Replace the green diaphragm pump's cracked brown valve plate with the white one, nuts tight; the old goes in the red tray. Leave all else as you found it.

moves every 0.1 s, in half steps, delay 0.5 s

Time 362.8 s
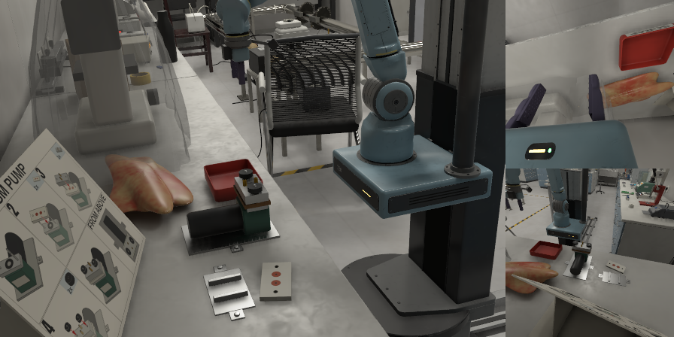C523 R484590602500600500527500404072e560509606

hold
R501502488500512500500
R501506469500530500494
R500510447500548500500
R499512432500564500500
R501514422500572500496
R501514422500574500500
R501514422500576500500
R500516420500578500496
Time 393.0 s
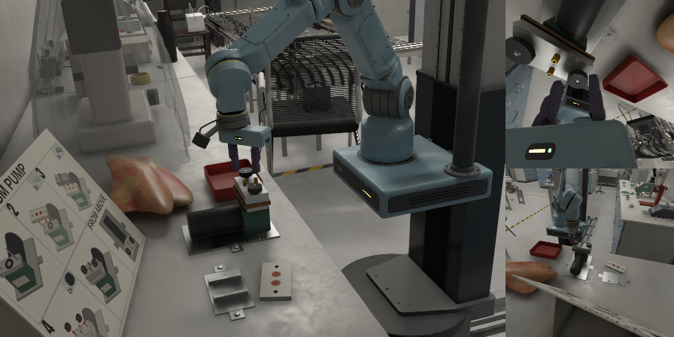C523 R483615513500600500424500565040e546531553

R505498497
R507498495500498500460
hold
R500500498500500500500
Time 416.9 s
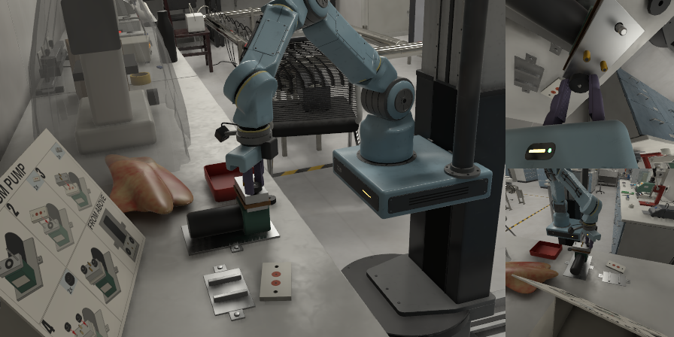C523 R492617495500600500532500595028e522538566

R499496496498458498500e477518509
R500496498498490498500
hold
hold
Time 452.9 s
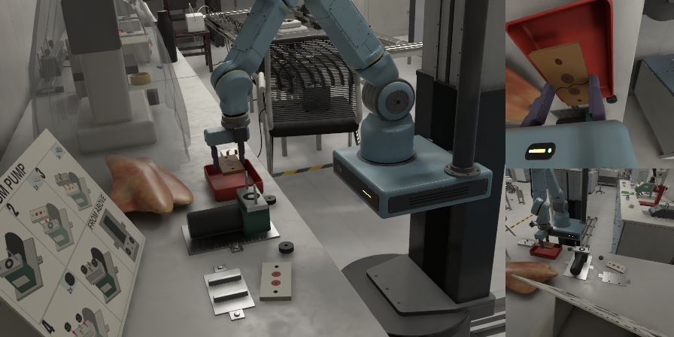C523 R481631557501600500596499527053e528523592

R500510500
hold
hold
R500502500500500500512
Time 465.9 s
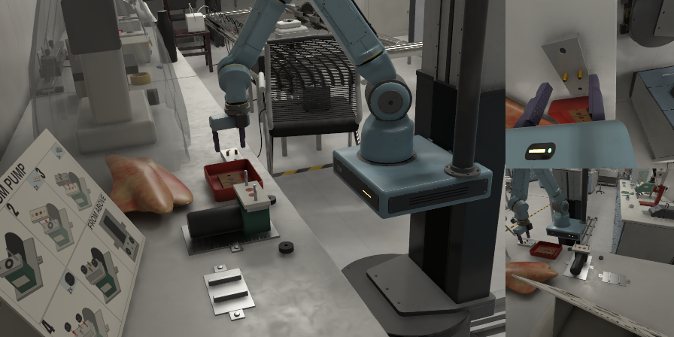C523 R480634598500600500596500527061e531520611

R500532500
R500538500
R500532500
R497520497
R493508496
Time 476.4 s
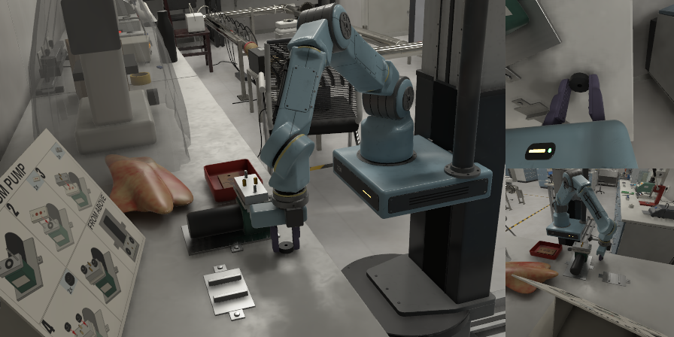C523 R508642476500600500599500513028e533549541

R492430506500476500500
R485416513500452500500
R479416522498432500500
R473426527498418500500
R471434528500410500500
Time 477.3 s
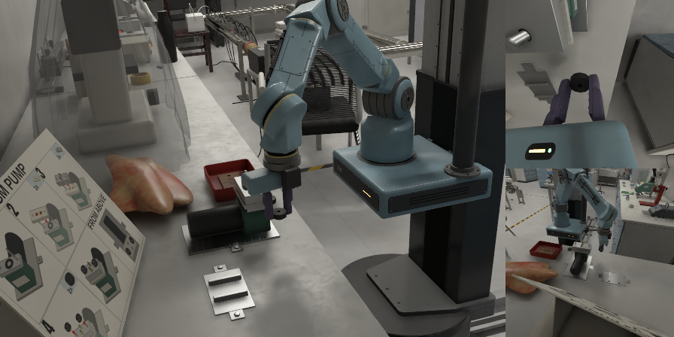C523 R504620480500600500582500558028e532540551

R466480531500400500500e431536550
R469488530500402500500e434542545
R474500525500418500500e447540533
R481512518500442500500e471524520
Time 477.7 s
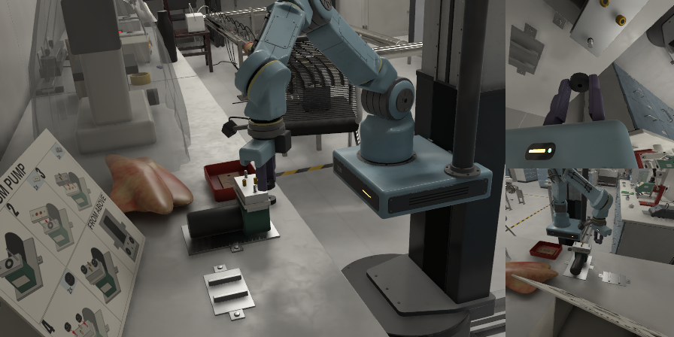C523 R497608486500600500524500597028e522540563

R492512508500468500500e488510508
hold
hold
R498514500500486500500
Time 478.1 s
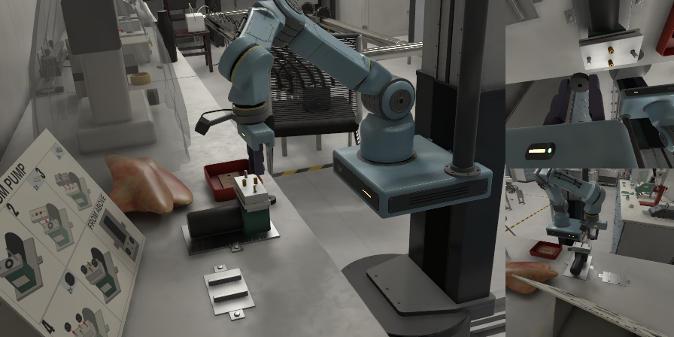C523 R490605493500600500457500590028e508548573

R497526497500476500500
R497528497500480500500
R498522498500490500500
R500518500500496500500
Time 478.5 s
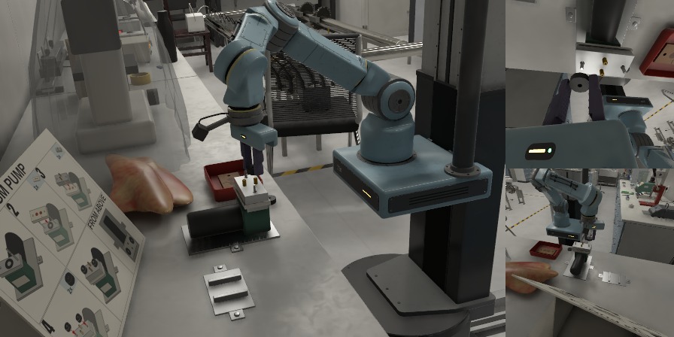C523 R489607494500600500444500583028e507550574

R500516500
R500516500
R500516500
R500510500
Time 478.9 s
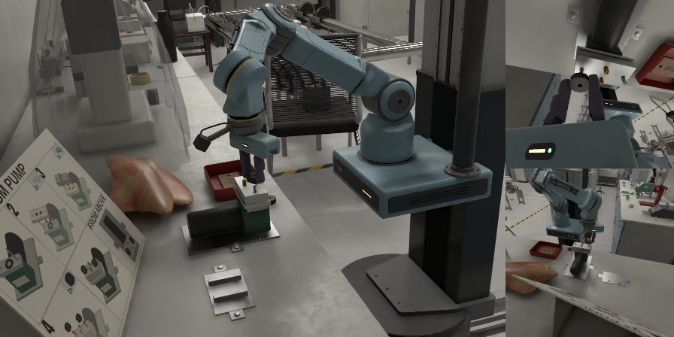C523 R489612494500600500434500575028e505552573

hold
R500502500
hold
R500502500500506500500
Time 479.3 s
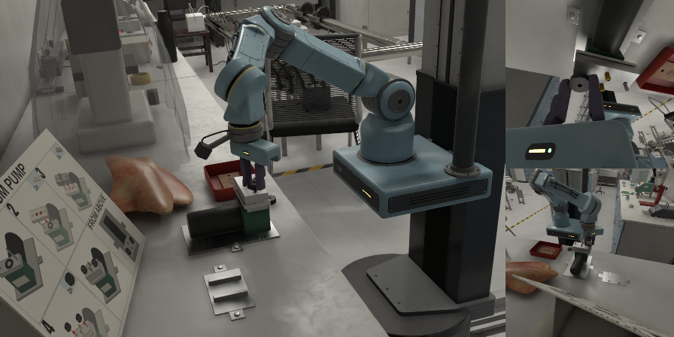C523 R489616494500600500433500574028e504554573

R505502503500542500500e522474495
R509502504500582500500e549444484
R511502505500600500500e565436476
R512502503500600500500e554452477
R513502499500600500500
R513502497500602500500
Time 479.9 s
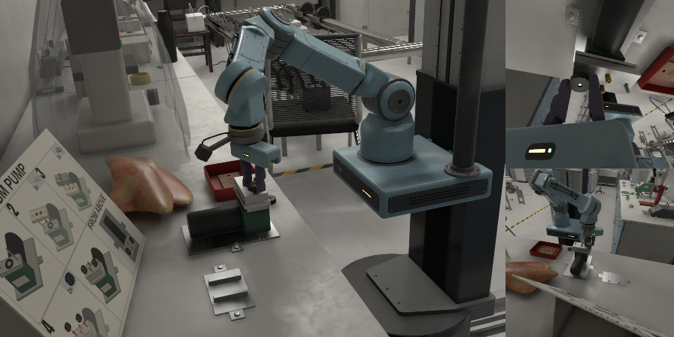C523 R489616494500600500437500578028e506552573

R512502494502602500500
R510502492502602500500
R509502490500604500500
R507502487500604500500
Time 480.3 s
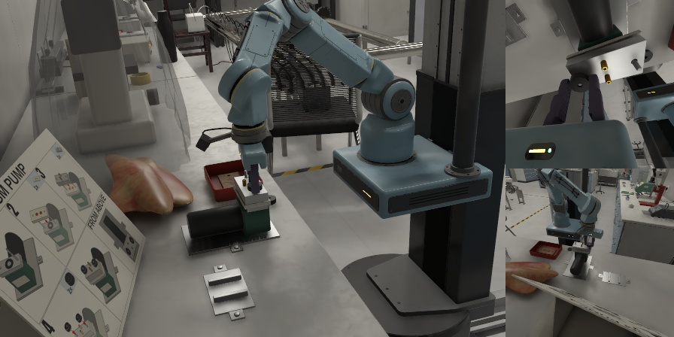C523 R491616495500600500514500599028e517541569

R505502487502608500500
R502502484502606500500
R500502484500606500500e515502479
R495502485500608500500
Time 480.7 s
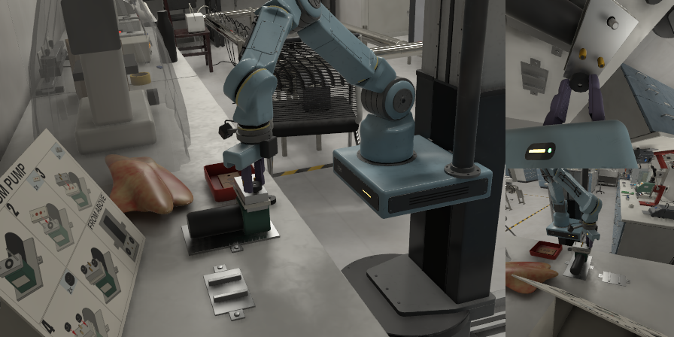C523 R494616494500600500573500569028e522538566

R493502486500608500500
R491502488500608500500
R489500487500612500500
R486500491500612500500
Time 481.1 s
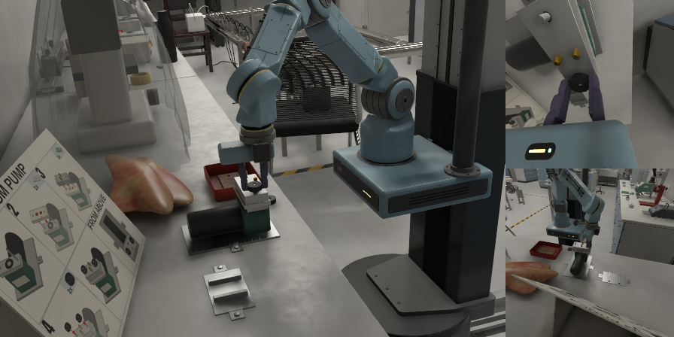C523 R495616491500600500600500495028e527537561

R485500493500612500500
R484500496500610500500
R484500500500612500500
R485500503500612498500
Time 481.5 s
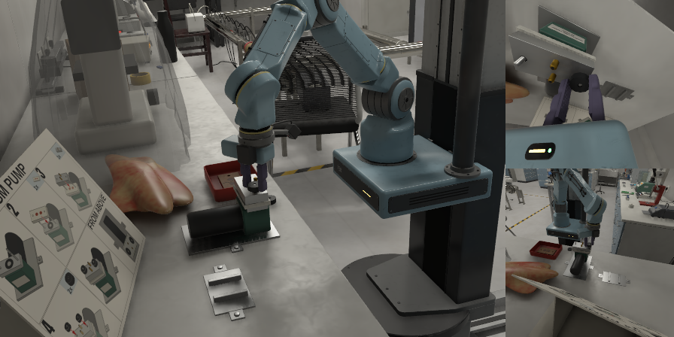C523 R494616489500600500564500423028e531538556

R487500505500612498500
R488500509502614500500e511500488
R490500510502612500500
R493500513502612498500
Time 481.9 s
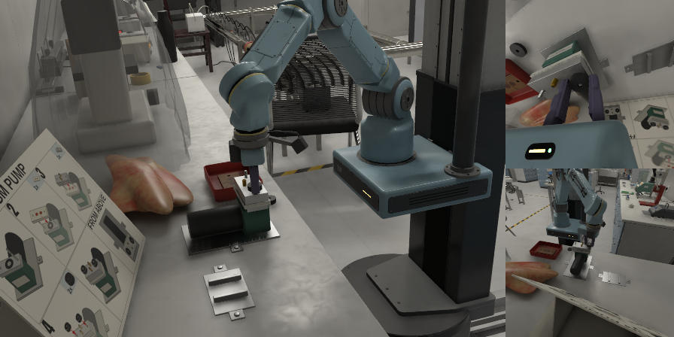C523 R490616488500600500474500404028e535538552

R495500513502612498500
R499500514502614498500
R501500513500612498500
R505500513500614498500
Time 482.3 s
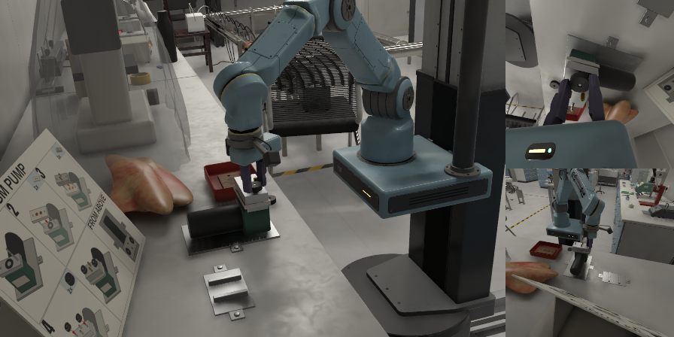C523 R488616489500600499416500446028e538538549

R508500512502610498500
R506500508500590498500
R505500503500560500500
R503500503500542500500
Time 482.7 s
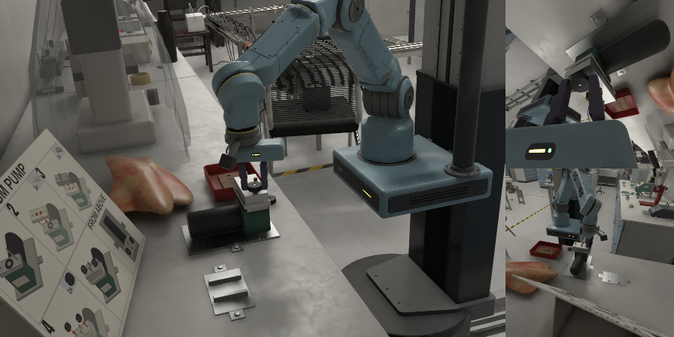C523 R488616492500600500404500528028e544537546

R503502503500540498500e523508481
R503502503500540498500e542522460
R504502501500536500500e545528455
R502500500
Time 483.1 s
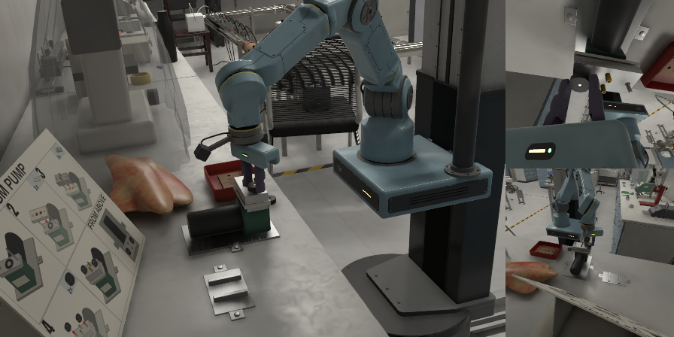C523 R489616494500600500450500587028e549537543

hold
R500500500500500500500
hold
R500500500500500500512
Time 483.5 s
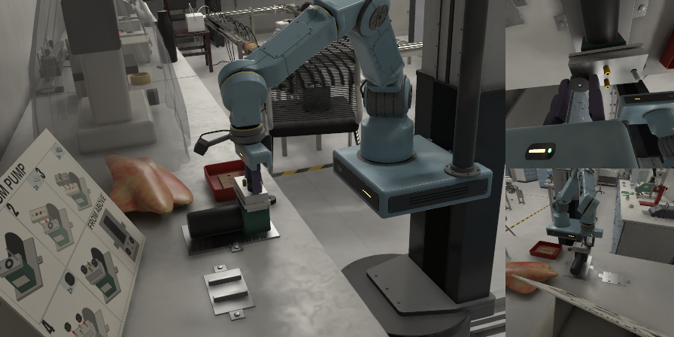C523 R490616495500600500477500597028e556541537

hold
hold
hold
R498498500500494500500e503502495
R495488503500474500500e505502497
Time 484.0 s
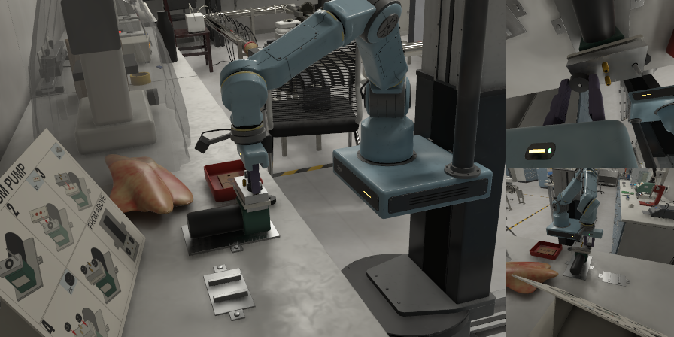C523 R490616495500600500479500598028e557541536

R491482504500448500500e494496507
R488482499500418502500
R486486491500394500500
R489494485498384500500
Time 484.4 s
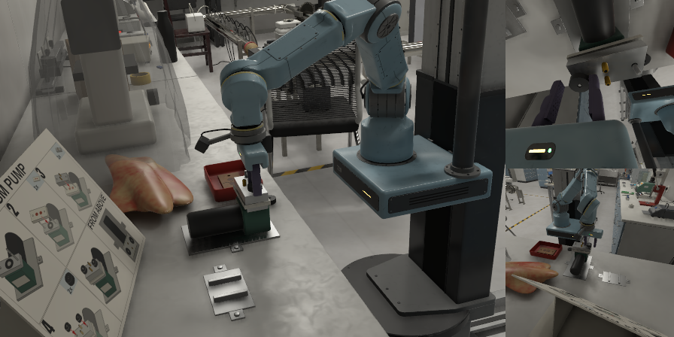C523 R490616495500600500479500598040e557541535

R491498484498382500500
R498498483500384500500
R502500484500384500500
R504500484498384500500
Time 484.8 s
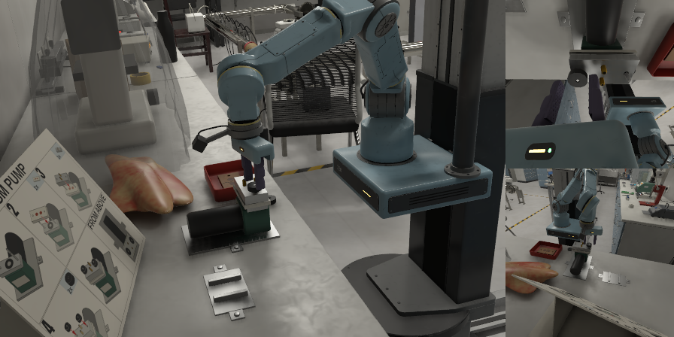C523 R488612495500600500436500577040e554540538

R507500485498384500500
R511500488500384500500
R512500491500384500500
R513500495498384500500
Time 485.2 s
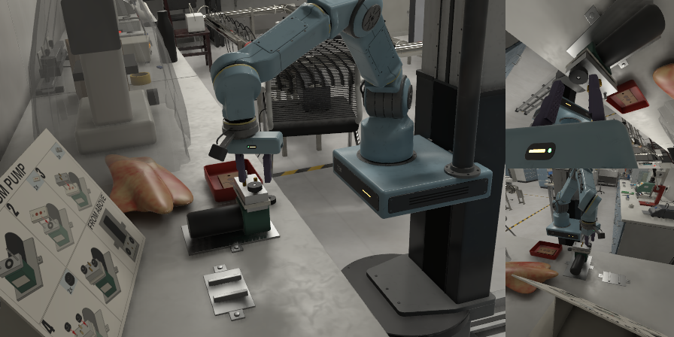C523 R487612491500600500401500488040e547539542

R513500497498384500500
R515500499500384500500
R514500501500386500500
R513500505500388500500
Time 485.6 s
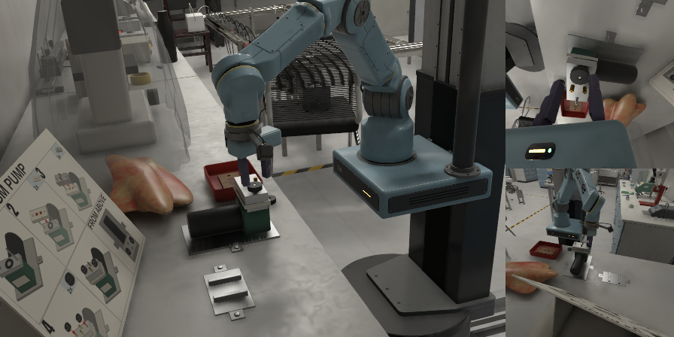C523 R489612488500600500437500423040e542538546

R511500507498388500500
R510500509498388500500
R508500512500390502500
R507500514500390502500
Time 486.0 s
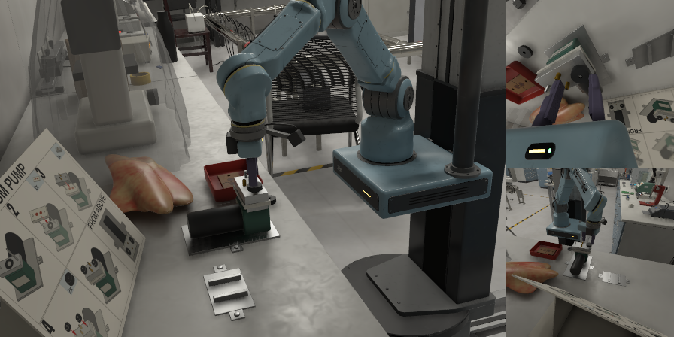C523 R492612488500600500519500402040e539536550

R505500513500390500500
R501500515500392500500
R499500514498392500500
R495500513498394500500
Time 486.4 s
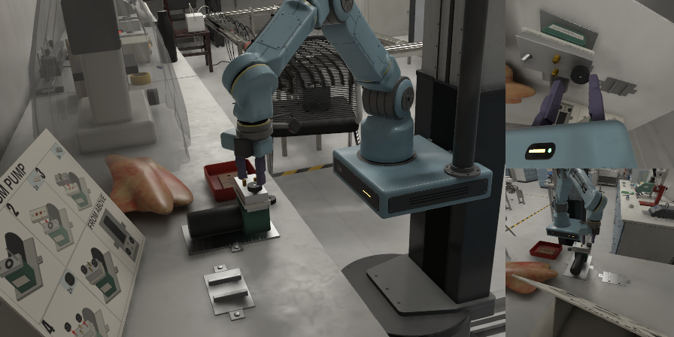C523 R494612489500600500586500449040e536535556

R493500513500396500500
R491500510500394500500
R488500509500398500500
R486502507500400498500
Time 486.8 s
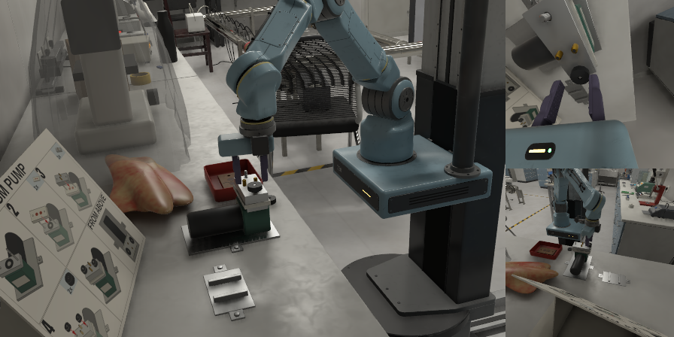C523 R495612492500600500596500529040e531534561

R485502503500402498500
R484506500500402500500
R484514498498400500500e464526512
R485522495498398500500e459532511
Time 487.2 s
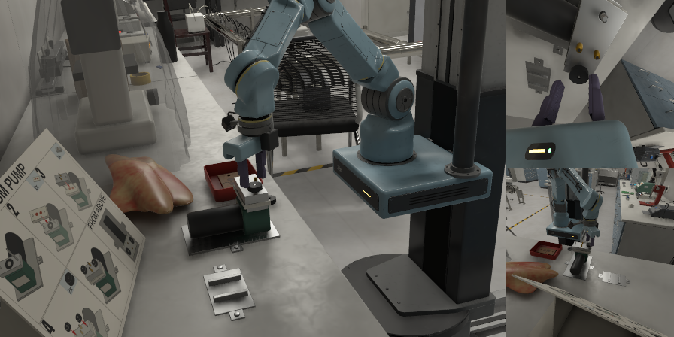C523 R493612495500600500546500589040e526535565

R487520495500424500500e466528507
R497508497500466500500e483514502
R500502500500492500500
hold
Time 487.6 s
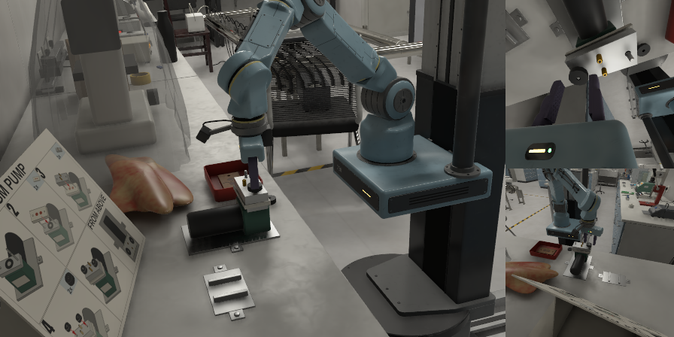C523 R490613495500600500464500593040e520539568

hold
R503500497
R506500493500500500460
hold
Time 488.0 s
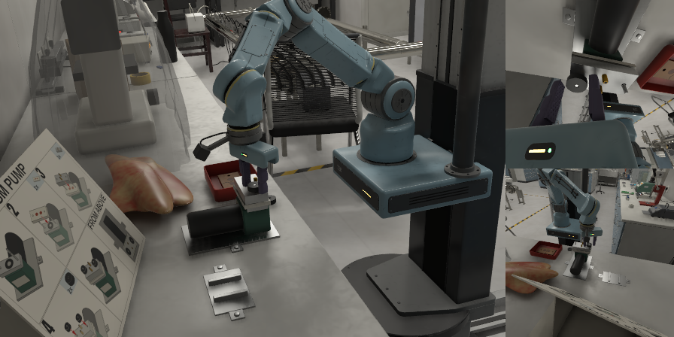C523 R488616495500600500435500576040e515543569

R502500498
hold
hold
hold
hold
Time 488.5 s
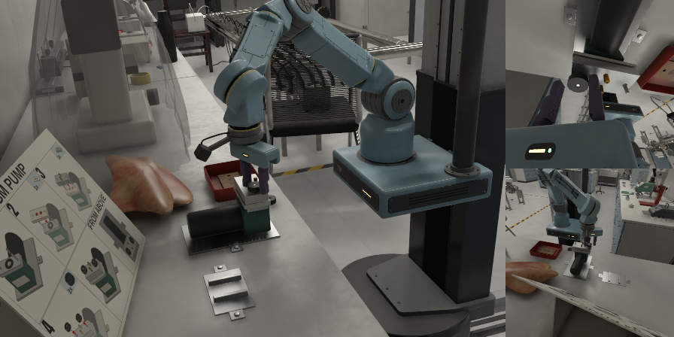C523 R489616494500600500434500575033e516543568

R504500501500526500500
R507500504500566500500
R511500505500592500500
R512500503500598500500
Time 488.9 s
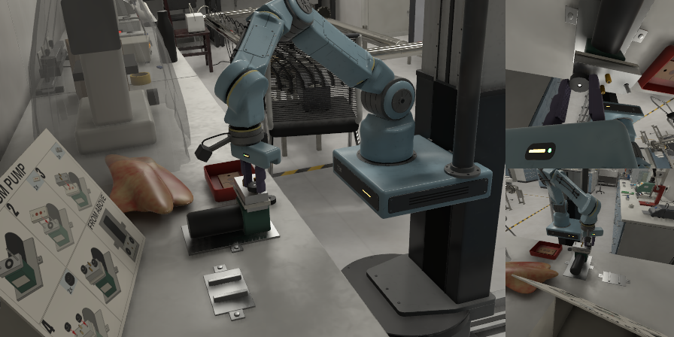C523 R489616494500600500434500576028e516543568

R512500501500600500500
R513500499500602500500
R513500495500604500500
R512500492500604500500
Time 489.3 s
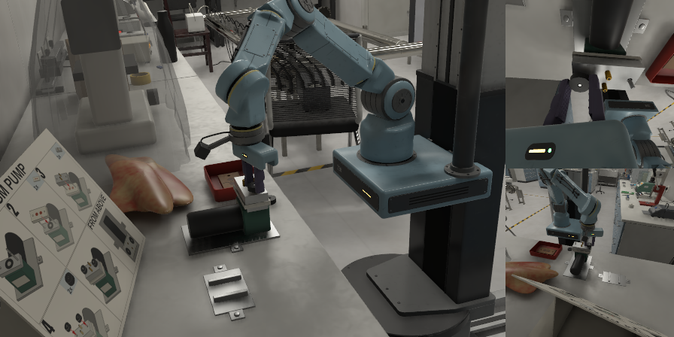C523 R490616494500600500462500592028e518541568

R510500490500604500500
R509500490502604500500
R507500487502606500500
R503500486500608500500
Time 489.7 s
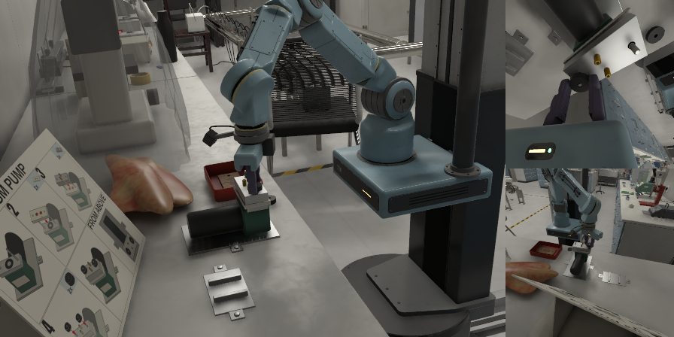C523 R492616495500600500536500593028e523537565

R501500486500608500500
R499500485502610500500
R495500487500612500500
R492500488500612500500
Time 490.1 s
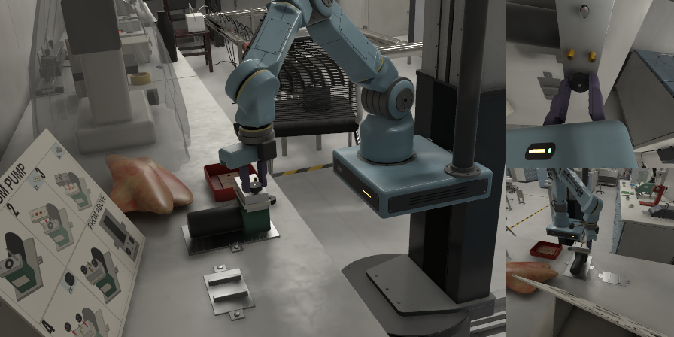C523 R494616493500600500592500540028e529536561

R490500490500614500500e511508478
R488498491500614500500
R487498495500614498500
R486498497500614498500
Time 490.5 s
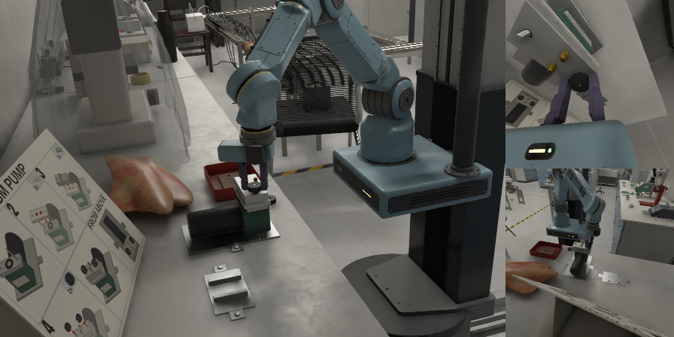C523 R494616490500600500591500460028e534536556

R485498501502614500500
R487498503502616500500
R488498508502614498500
R490498510502614498500
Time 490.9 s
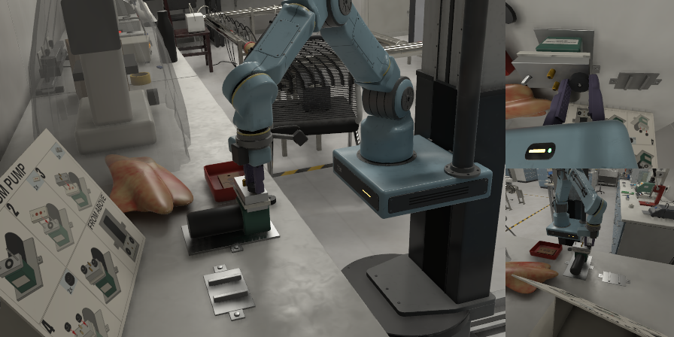C523 R492616488500600500518500402028e537537551

R491498512502614498500
R493498513502614498500
R497498514502614498500
R501498515502614498500
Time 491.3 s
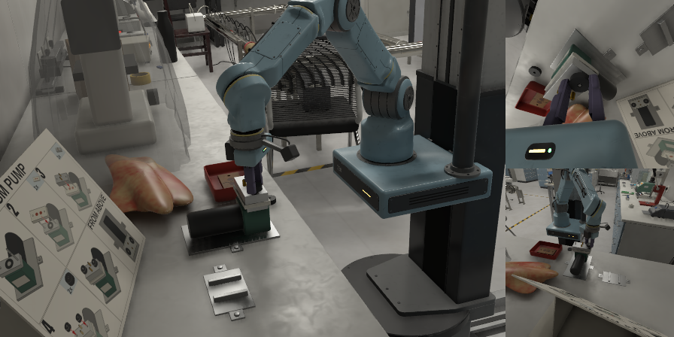C523 R489616489500600499438500422028e541538547

R503498513500614498500
R505498513500614498500
R508498510500614498500
R508498508500602498500
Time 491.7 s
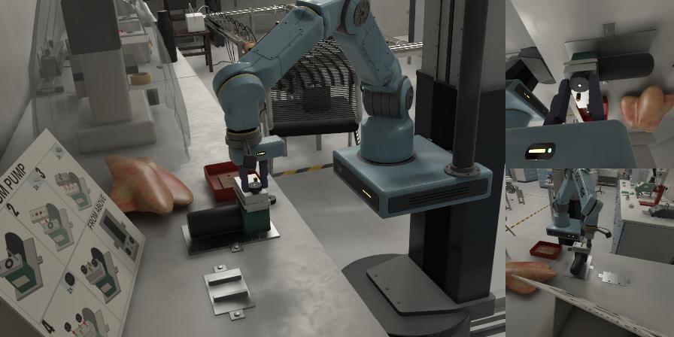C523 R488616491500600500400500497028e546539543

R507498504500572498500
R505498503500550500500
R506498501500544500500
R506500501500544498500e526518475
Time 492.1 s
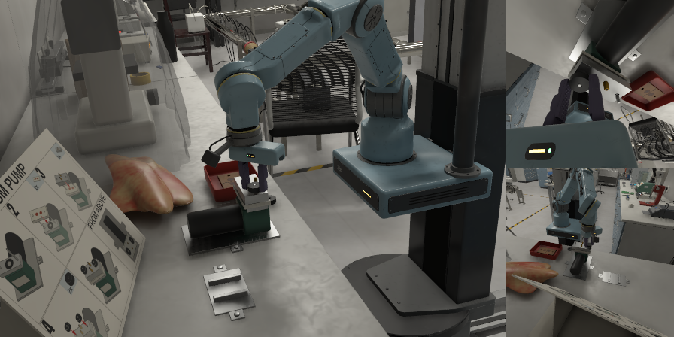C523 R489616494500600500433500574028e552539539

R504500501500538498500e536532461
R502498500500522500500
hold
hold
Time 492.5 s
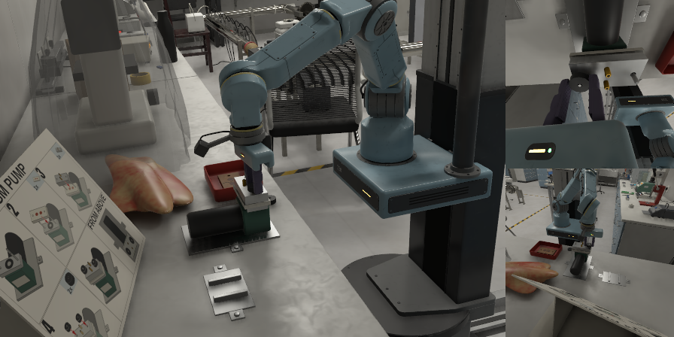C523 R490616495500600500472500596028e557541536

hold
R500498500500498500512
hold
hold
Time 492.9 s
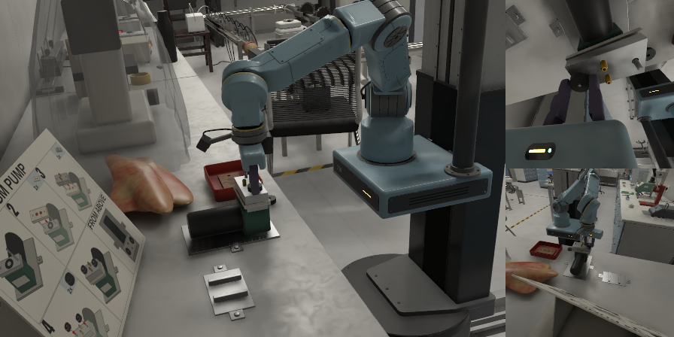C523 R491616495500600500491500600028e561545531

hold
hold
R498494502500484500500e503504497
R495484505500462500500
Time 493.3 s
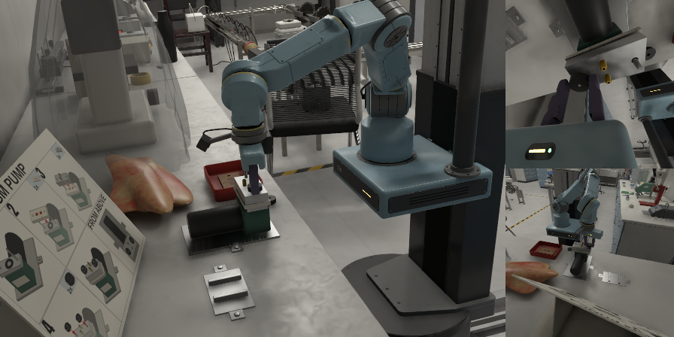C523 R491616495500600500490500599040e561544531

R489482504500432502500e486488515
R484482498500404502500
R486492489500388500500
R489494485498384500500
R493498484498382500500
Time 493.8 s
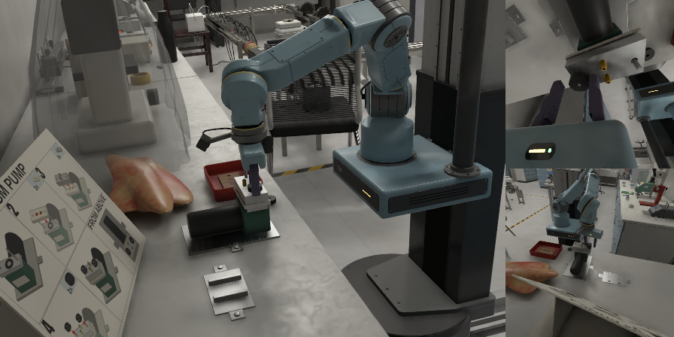C523 R490615495500600500481500598040e561544532

R496500483500382500500
R500500484500384500500
R504500484500384500500
R509500486498384500500
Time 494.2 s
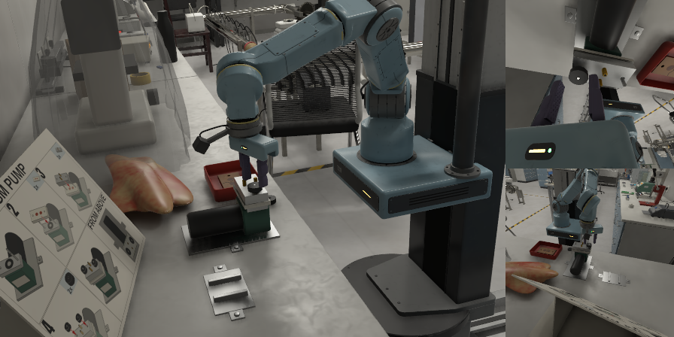C523 R487612494500600500414500552040e554541537

R511500488498384500500
R512500492500386500500
R514500493500384500500
R515500495498382500500
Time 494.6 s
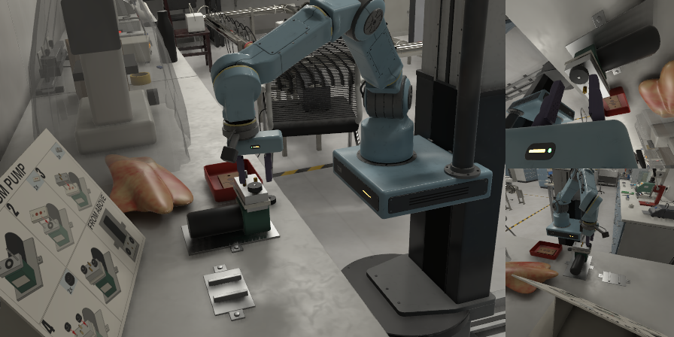C523 R487612490500600500403500477040e548540541

R515498499498384500500
R514500503500382500500
R513502505500382500500
R510500509498386500500
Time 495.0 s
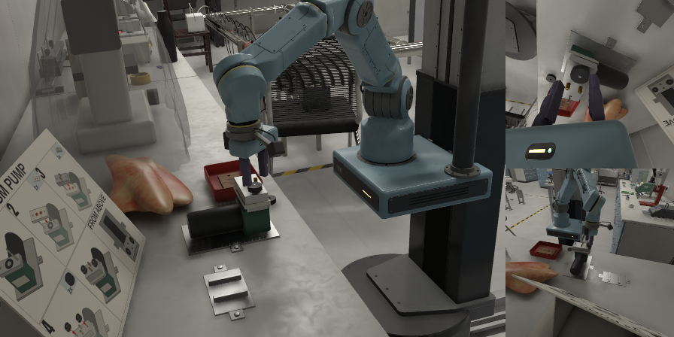C523 R490612488500600500456500410040e544538545

R510498510498388502500
R508498510500388502500
R508500512500388500500
R503502513500390500500
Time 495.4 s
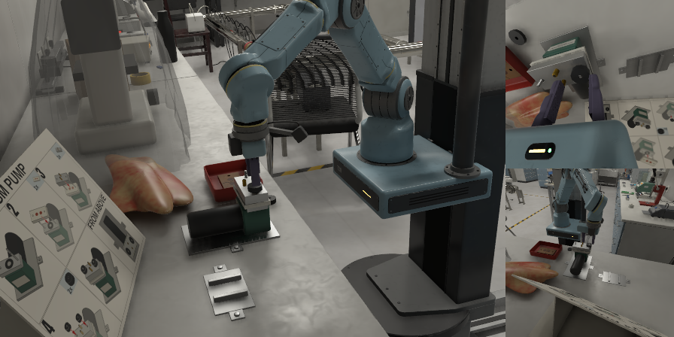C523 R493612488501600500551500414040e540536550

R501500515500390500500
R499500514498390500500
R495500515498394500500
R493500515500394500500
